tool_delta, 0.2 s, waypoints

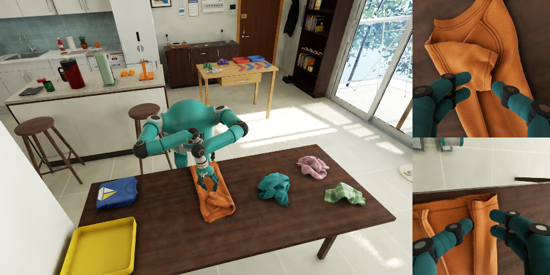R -24 899 1029, 36 93 7, 91 -36 22, 22, tips 0 -20 145, 12 19 146, -12 19 146. L -20 868 766, 20 97 -15, -96 23 18, 27, tips 0 23 145, 12 -21 147, -12 -21 146. Base. Camera 959, -3 58 82, 100 5 0

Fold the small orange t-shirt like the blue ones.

R500507496517501500501t500500500i500500500m500501500 L499497491497501494501t500500500i500500500m500500500 B500500500
